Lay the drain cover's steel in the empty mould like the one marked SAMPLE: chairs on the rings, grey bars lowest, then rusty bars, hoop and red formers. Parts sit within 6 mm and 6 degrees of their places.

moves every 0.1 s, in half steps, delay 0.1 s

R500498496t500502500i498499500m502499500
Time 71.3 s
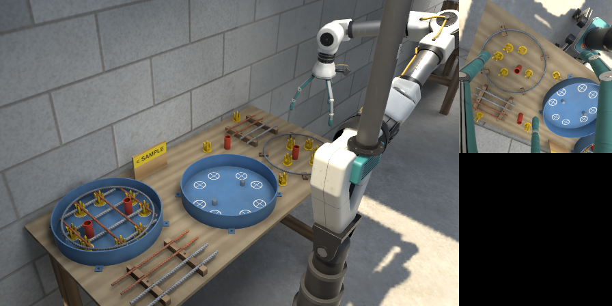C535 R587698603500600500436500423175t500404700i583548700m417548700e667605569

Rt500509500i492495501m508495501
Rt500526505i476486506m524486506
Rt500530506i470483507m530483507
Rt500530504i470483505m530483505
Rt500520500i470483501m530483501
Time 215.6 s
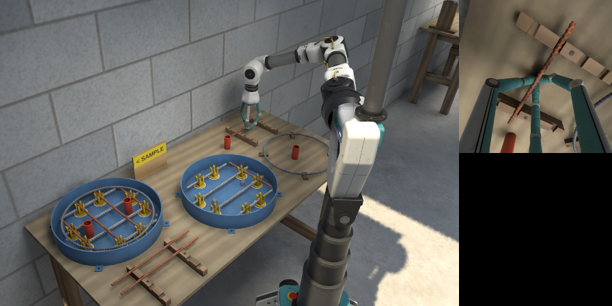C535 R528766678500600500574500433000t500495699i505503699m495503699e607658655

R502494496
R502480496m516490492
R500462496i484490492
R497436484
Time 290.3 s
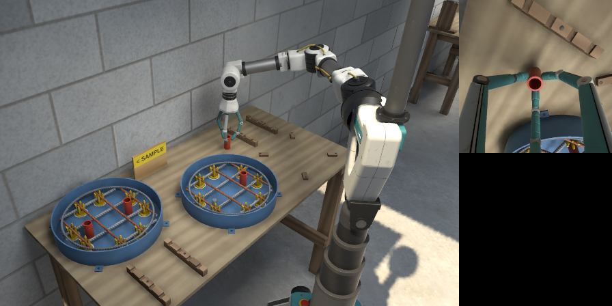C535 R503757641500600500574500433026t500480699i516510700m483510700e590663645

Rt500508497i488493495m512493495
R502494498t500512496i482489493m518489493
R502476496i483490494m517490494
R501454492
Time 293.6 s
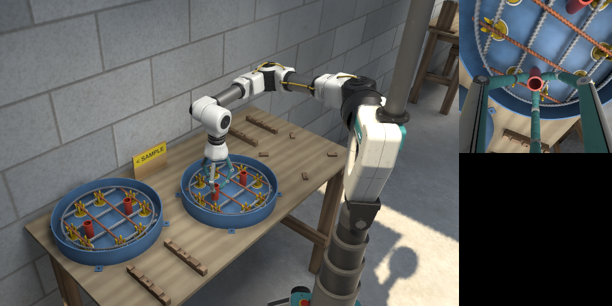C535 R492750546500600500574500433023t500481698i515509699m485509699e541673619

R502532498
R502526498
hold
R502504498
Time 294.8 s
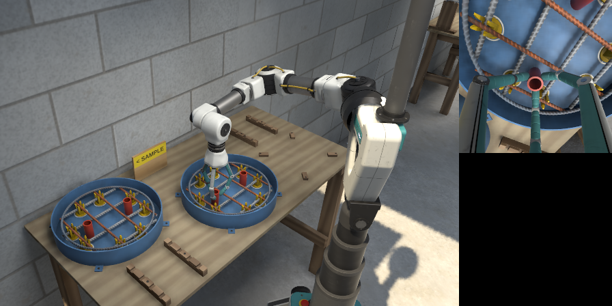C535 R492756546500600500574500433026t500480699i516509699m483510699e541675619

Rt500498500i502501500m498501500
Rt500495500i506504500m494503500
Rt500494500i507504500m494504500
Rm495503500
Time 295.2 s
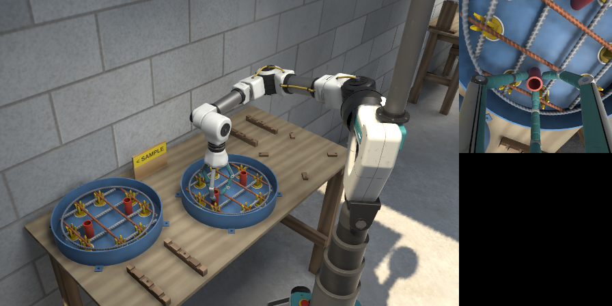C535 R492756546500600500574500433031t500477699i519511699m481511699e541675619

Rt500497501
R500494498
R502474498
R502448496
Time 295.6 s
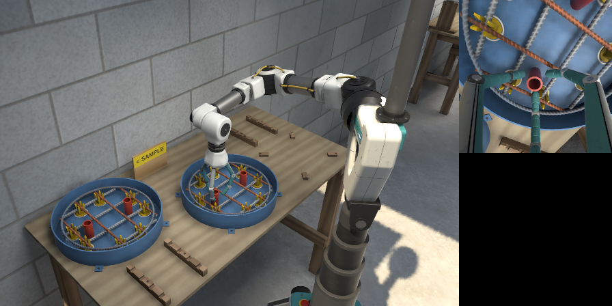C535 R492756546500600500574500433043t500472699i524514699m476514699e541675619

R502414496
R500392496e495450508
R502378498
R502376498
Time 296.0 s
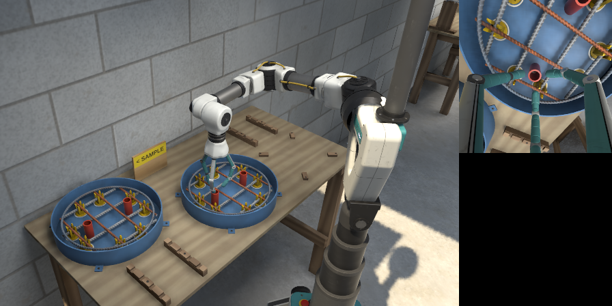C535 R492741545500600500574500433043t500472700i524514699m476514699e540667620

R502386498
R502406498
R502442498
R502472498
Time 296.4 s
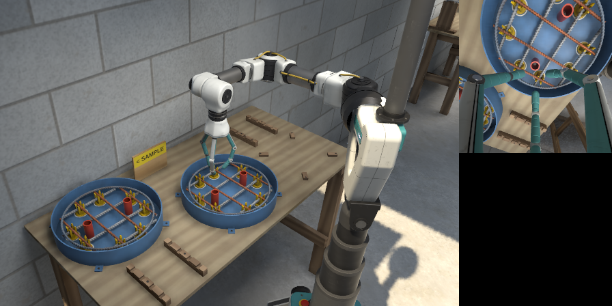C535 R492722545500600500574500433043t500472700i524514699m476514699e539660620

hold
hold
hold
hold
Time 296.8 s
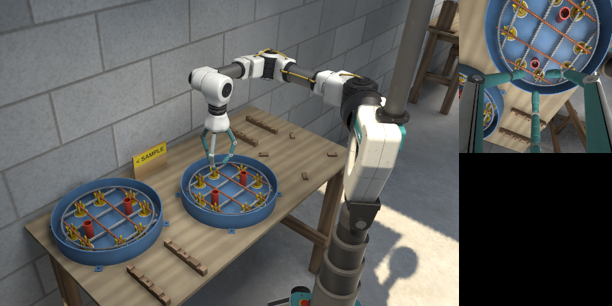C535 R492721546500600500574500433043t500472700i524514699m476514699e539660620

hold
hold
hold
hold
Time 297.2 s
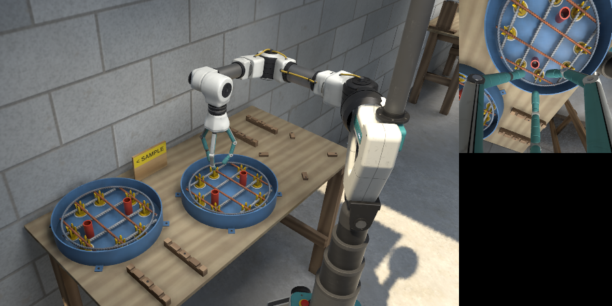C535 R492721546500600500574500433043t500472700i524514699m476514699e539660620

hold
hold
hold
hold
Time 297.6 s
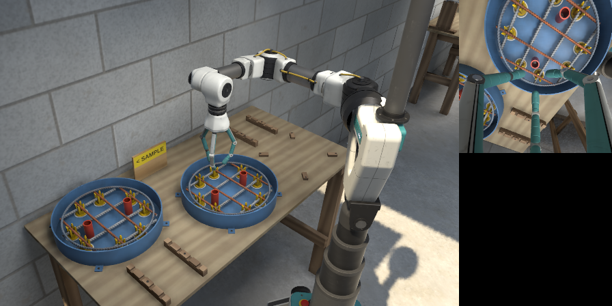C535 R492721546500600500574500433043t500472700i524514699m476514699e539660620

done
